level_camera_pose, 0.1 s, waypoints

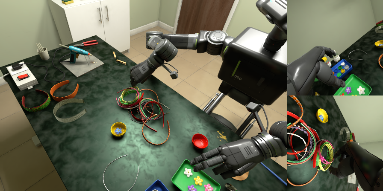R 2 550 591, -15 91 38, -82 10 -56, 17, tips 15 24 124, 15 69 125, 7 43 74, -10 40 66, -21 39 59. L 210 479 187, -47 88 0, 83 44 35, 88, tips 15 5 124, 24 -98 126, 6 -98 126, -10 -40 66, -21 -39 59. Camera 662, 4 73 68, 100 -5 0
R500637398485591538418510444017t500500500i500500500m500500500r500500500l500500500 L553620297453588500583544535088t500500500i500500500m500500500r500500500l500500500

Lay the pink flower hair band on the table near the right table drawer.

R500646399494589545416520450017t500500501i501500500 L553620297454589500583543536089r500499500
